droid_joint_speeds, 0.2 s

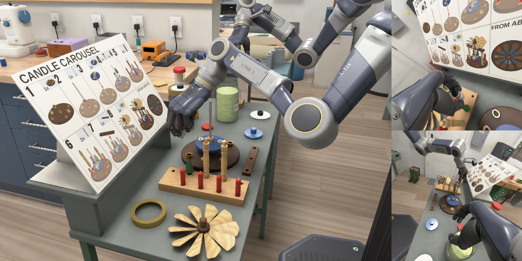R joints 38 41 -23 82 66 -116 -47, 454 -230 1039, -25 17 -95, 43 90 5, 33, tips 15 22 124, 24 71 125, 7 71 125, -10 40 66, -21 40 59. L joints 25 45 -63 83 3 -93 83, 580 172 963, 9 -8 -99, -69 -72 0, 17, tips 15 -30 125, 24 -64 125, 6 -62 125, -10 -42 58, -22 -41 53. Torso joints 680. Base. Camera 350 927 1380, 22 -85 -47, -97 -23 -2

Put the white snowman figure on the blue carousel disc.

[0.00, 0.00, 0.00, -0.01, 0.00, 0.00, 0.00, 0.66, 0.000, 0.000, 0.000, 0.000, 0.000, 0.000, 0.000, 0.000, 0.000, 0.000, 0.000, 0.000, 0.000, 0.000, 0.000, -0.12, -0.35, -0.14, 0.44, -0.33, -0.51, 0.36, 0.97, 0.000, 0.000, 0.000, 0.000, 0.000, 0.000, 0.001, 0.006, 0.001, 0.000, 0.000, 0.000, 0.000, 0.000, 0.000, 0.000, 0.000, 0.000, 0.00]
